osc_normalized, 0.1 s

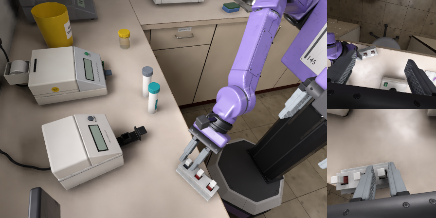R 624 114 47, 57 29 -77, 46 -89 0, 27. L 485 215 287, 0 0 -100, 0 100 0, 94. Camera 815 313 573, -26 -58 -77, -95 30 9

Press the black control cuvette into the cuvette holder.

[0.000, 0.000, 0.000, 0.000, 0.000, 0.000, 0.99, 0.000, 0.000, 0.000, 0.000, 0.000, 0.000, -1.00]
